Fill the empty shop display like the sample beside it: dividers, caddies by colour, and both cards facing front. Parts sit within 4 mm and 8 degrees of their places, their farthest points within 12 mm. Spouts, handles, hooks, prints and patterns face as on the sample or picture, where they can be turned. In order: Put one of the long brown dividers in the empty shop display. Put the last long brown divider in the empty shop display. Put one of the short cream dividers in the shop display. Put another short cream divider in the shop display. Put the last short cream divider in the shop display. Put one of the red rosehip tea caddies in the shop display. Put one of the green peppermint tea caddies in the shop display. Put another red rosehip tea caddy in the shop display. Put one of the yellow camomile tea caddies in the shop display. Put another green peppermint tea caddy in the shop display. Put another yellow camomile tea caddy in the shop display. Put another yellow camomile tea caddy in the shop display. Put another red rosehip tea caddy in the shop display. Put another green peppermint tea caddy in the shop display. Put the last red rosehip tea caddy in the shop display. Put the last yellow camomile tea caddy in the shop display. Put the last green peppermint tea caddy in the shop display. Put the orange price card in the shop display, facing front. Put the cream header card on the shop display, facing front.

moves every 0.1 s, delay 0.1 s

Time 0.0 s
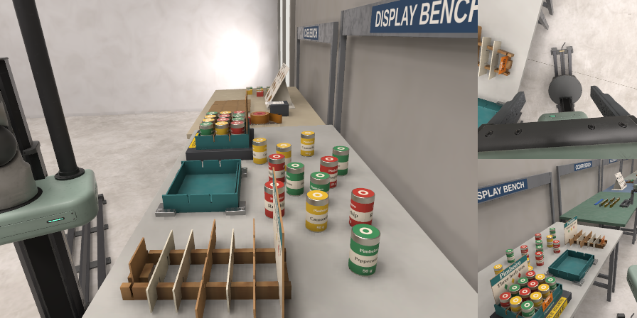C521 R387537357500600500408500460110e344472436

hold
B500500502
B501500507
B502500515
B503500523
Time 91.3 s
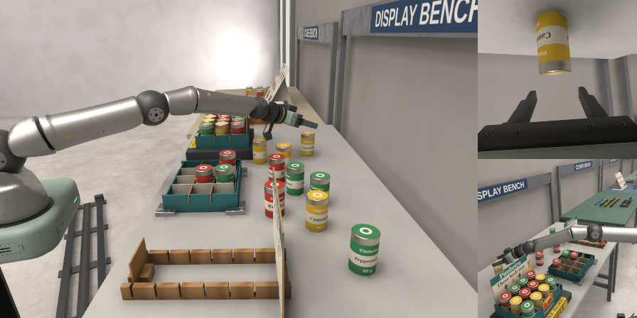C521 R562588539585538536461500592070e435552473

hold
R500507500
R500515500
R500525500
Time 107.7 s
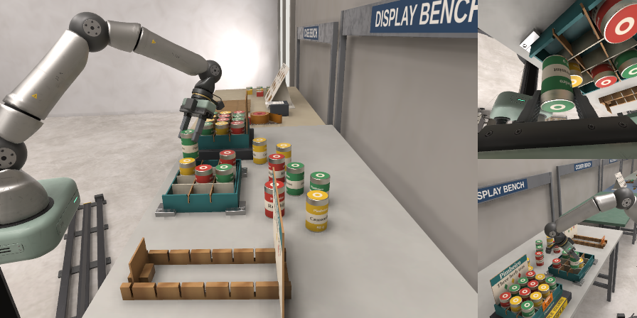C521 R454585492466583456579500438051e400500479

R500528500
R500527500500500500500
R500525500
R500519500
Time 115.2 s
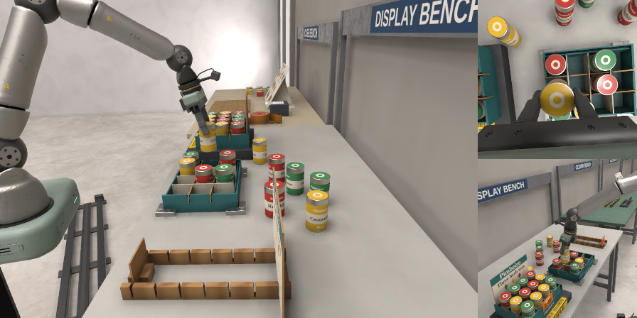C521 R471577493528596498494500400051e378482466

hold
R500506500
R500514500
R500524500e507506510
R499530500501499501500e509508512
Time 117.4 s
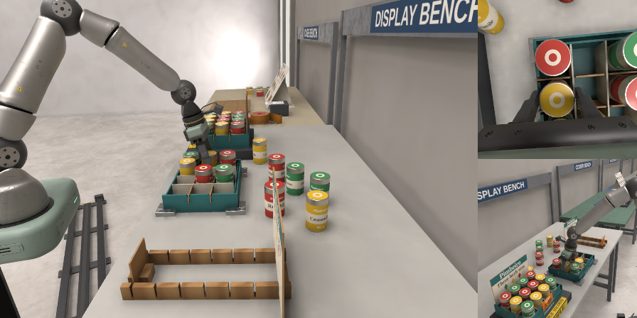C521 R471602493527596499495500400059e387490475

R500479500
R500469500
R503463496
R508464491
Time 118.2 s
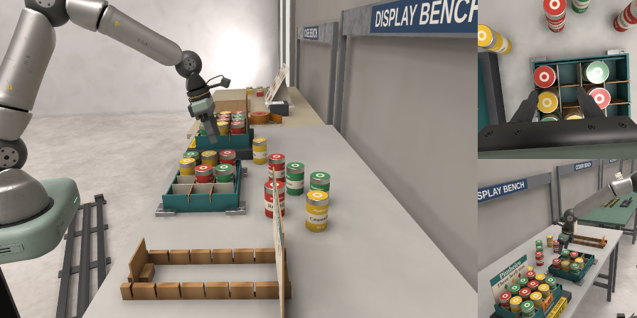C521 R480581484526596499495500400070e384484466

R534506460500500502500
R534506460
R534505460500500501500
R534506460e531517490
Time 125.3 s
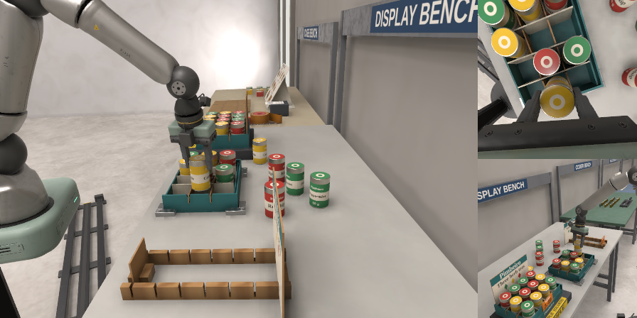C521 R468591449505598518595500469051e392480437

R500525500
R500518500
R500511500
hold
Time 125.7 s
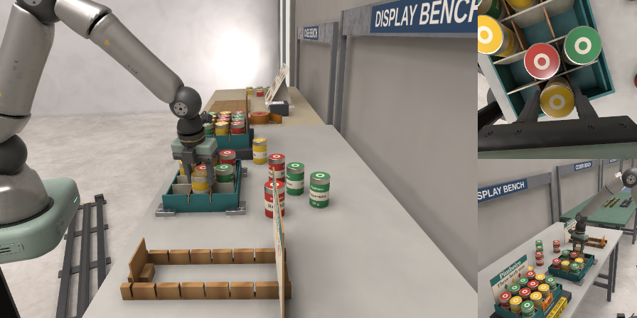C521 R469601449505598518595500469051e398484437

R500501500
hold
hold
R499500500500500500510
R499500500500500500508
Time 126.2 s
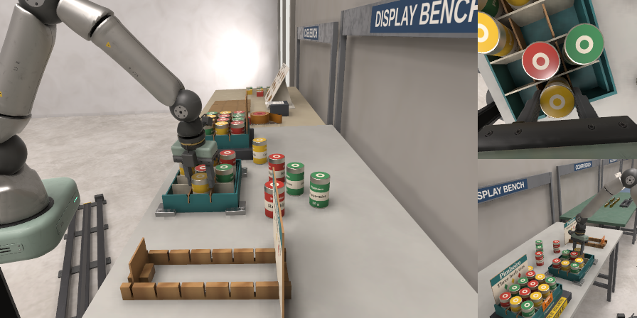C521 R469603449505598517595500469051e398484437

R500500500
hold
R500498500
R500493500
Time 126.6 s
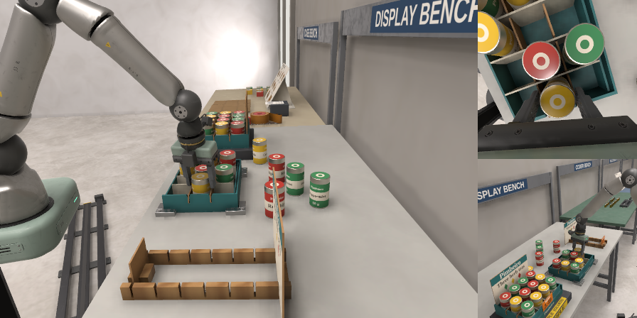C521 R468603449506598517595500469059e398484437

R500484500
R500472500
R504465499
R510464496499502500500
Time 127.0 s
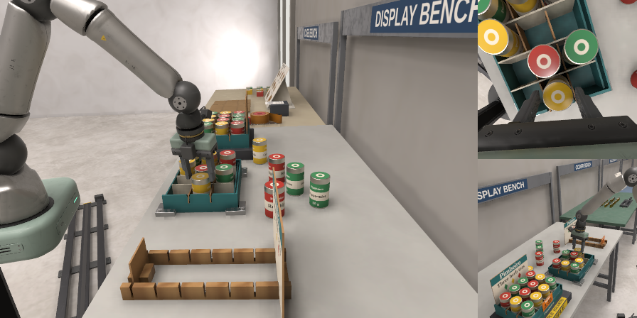C521 R468595449506598517595500469059e394482437

R521472492498504501500
R532484488497505502500e518510506
R542498484496506502511
R547507483495508502500
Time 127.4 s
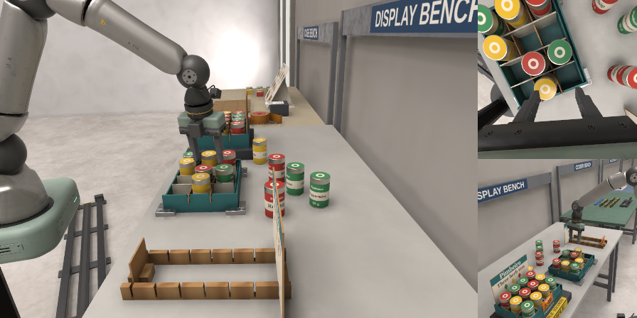C521 R477583446505599514594500465059e395482438

R550510480495509502500
R551511480495509502500
R549511482495508502500
R545510484496507502500
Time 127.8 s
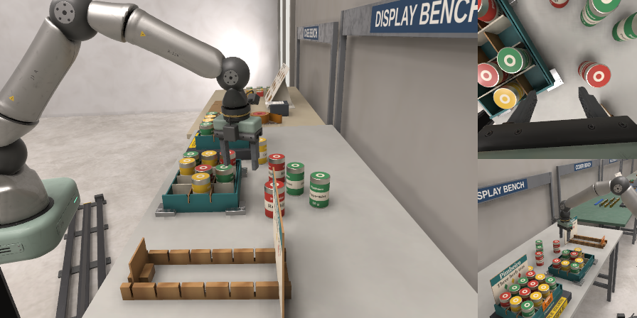C521 R499587438503600506588500453070e414495440

R536508486497506502500
R525506489497504501500
R515503495498502500500
R506501498
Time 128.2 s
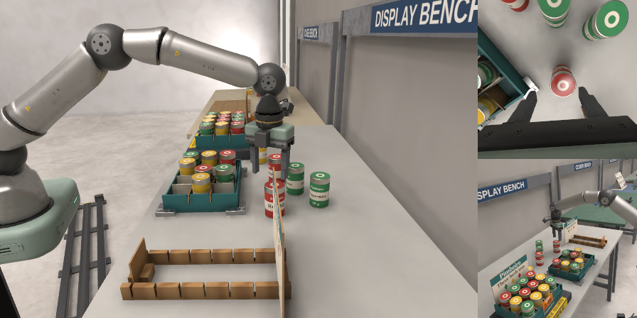C521 R515590433500600501584501445070e428511439

R501500499
hold
hold
R500507500
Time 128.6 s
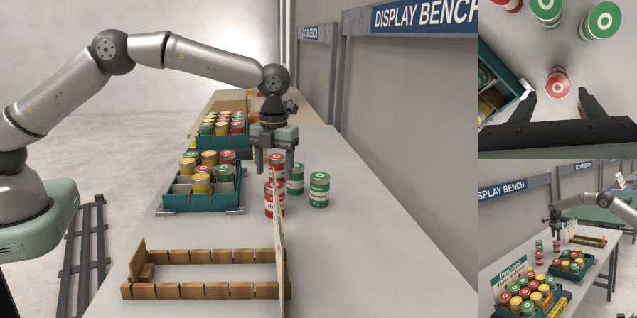C521 R517591432500600500583500445070e429513439

R501515500500501500500
R501524500
R500528500
R500522500
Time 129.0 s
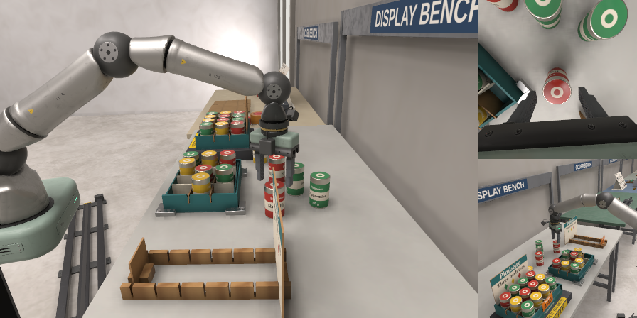C521 R517597432500600500583500444070e430515439

R500512500
R500506500
hold
hold
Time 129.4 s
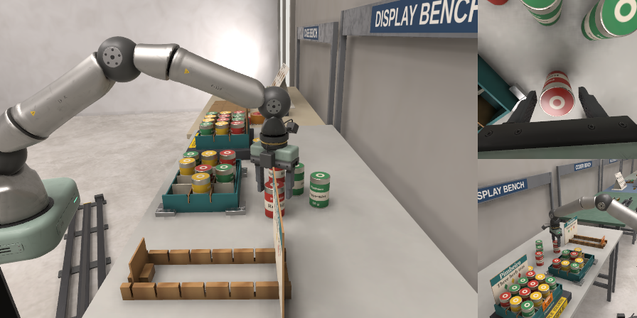C521 R517603432500600500583500444070e432517439

R500499500500500499471
hold
hold
hold
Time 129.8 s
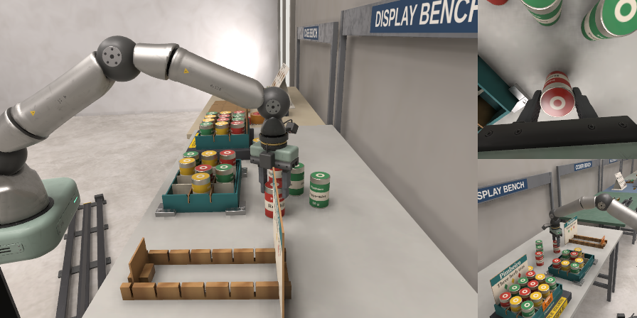C521 R517603432501600500583500444051e431516439

hold
hold
R500495500
R499489500500498500500
R495481502500494500500
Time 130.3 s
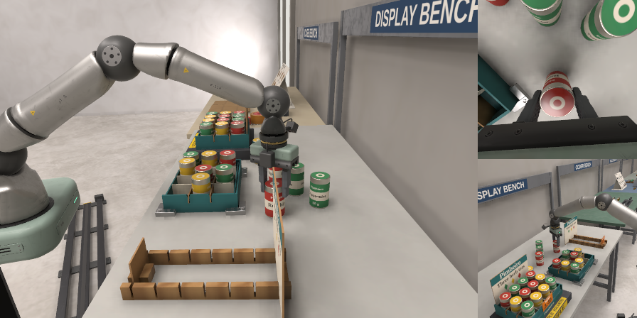C521 R517602432501600500583499444051e431516439

R490475505500489500500
R482473509500481501500
R477475511500475501500e479473504
R474478513500471500500
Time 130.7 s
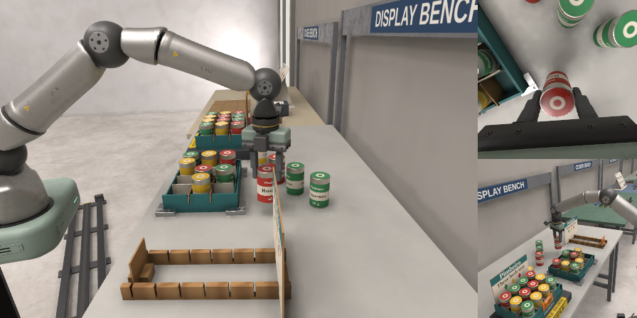C521 R511592435500600500594500465051e426508439

R472482514500469500500
R471484514500467500500
R471486514500467500500
R471487514500468501500
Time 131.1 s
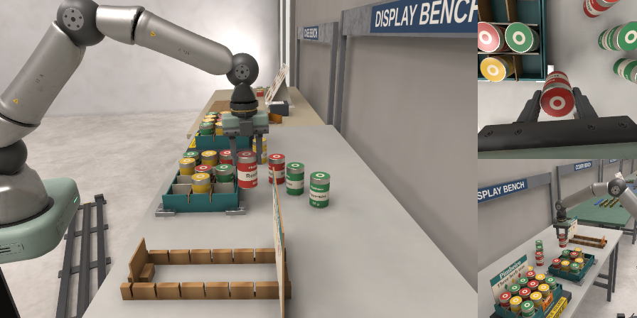C521 R499584440501600500599499513051e415496439

R472488514500469501500
R474489513500471501500
R478491511500475500500
R485494507500482500500
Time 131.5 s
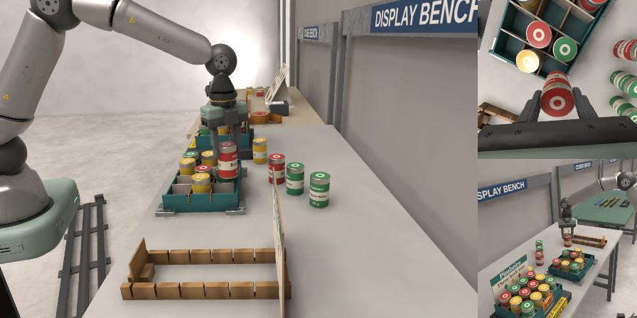C521 R487579446500600500583500555051e404487437

R491496504500490500500
R496498502500495500500
hold
R500500500
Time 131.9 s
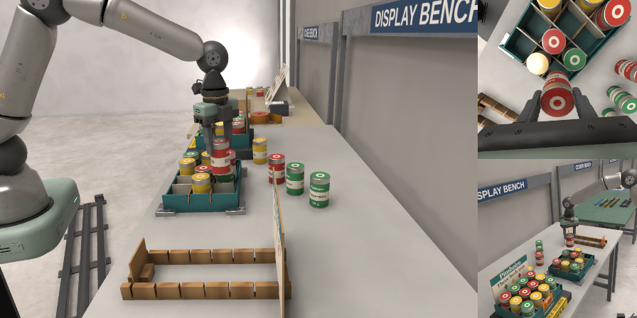C521 R483578447500600500574500567051e400485436

hold
R500501500
R501506500500501501500
R501513500
R501523500500501500500
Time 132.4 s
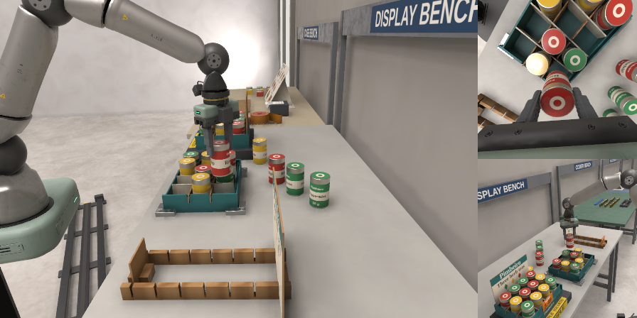C521 R483579447499600500575500566051e400485437

R500530500
R500531500500501500500
R500528500
R500526499
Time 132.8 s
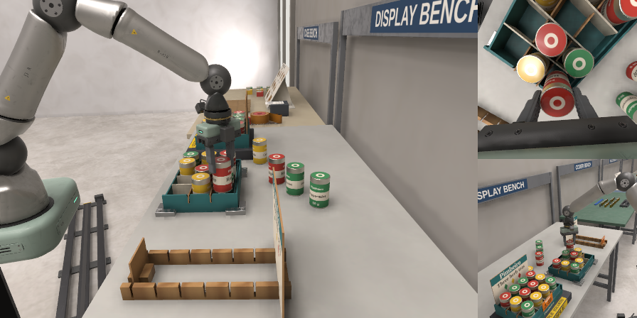C521 R483592448499600500576500565051e405488437

R500526500e510508504
R500519500
R500511500
R499504500
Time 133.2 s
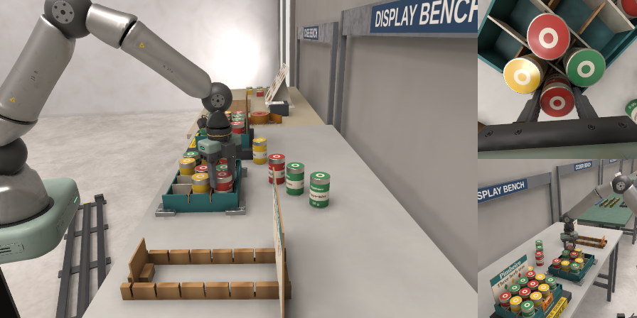C521 R483602447499600500576500565051e409492438

hold
R500500501
hold
R500501500500500500510
R500501500500500500508
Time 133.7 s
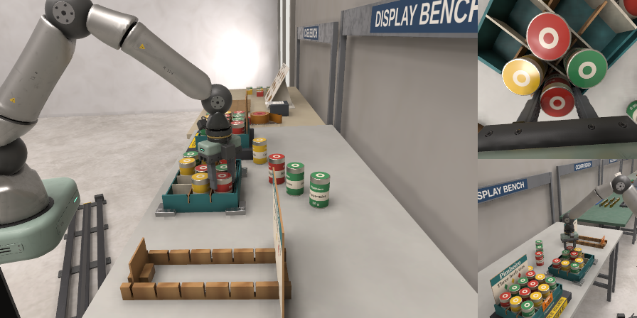C521 R483602447499600500576500565051e410492438

hold
hold
R500499500
R500495500
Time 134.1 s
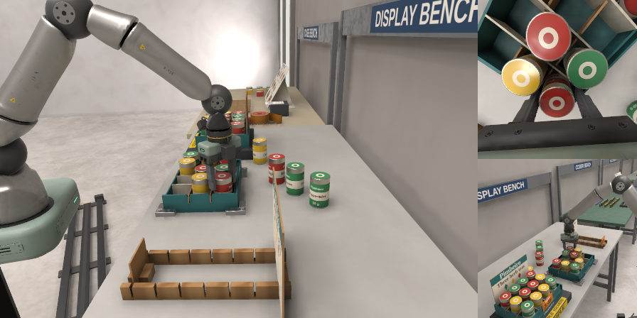C521 R483603447499600500576500565059e410492438

R500489500
R500478500
R501467500
R507463499499499499500
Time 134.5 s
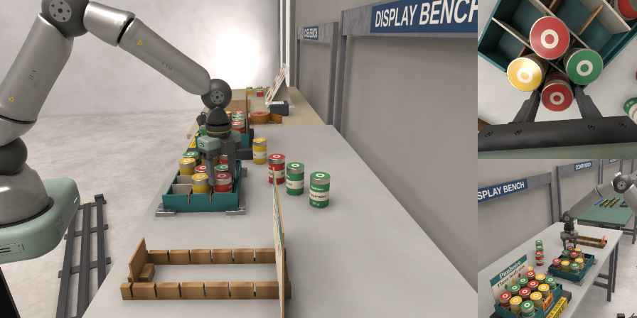C521 R483597447499600500576500565059e408490438

R516466498498498498500
R529478496497496497500
R541491495495495496511
R550502494494494495500
